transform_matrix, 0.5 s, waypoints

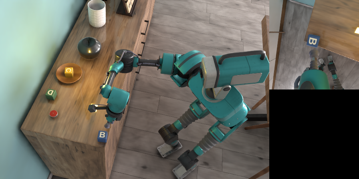R 543 -145 915, 33 3 -94, -22 -97 -11, 40. Camera 763 263 1898, -36 -43 -83, -84 54 8
matrix: 0.916 -0.223 0.334 0.543 -0.247 -0.969 0.030 -0.145 0.317 -0.110 -0.942 0.915; gripper: 0.040

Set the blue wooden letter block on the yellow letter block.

matrix: 0.916 -0.221 0.335 0.552 -0.247 -0.968 0.036 -0.143 0.317 -0.116 -0.941 0.890; gripper: 0.000
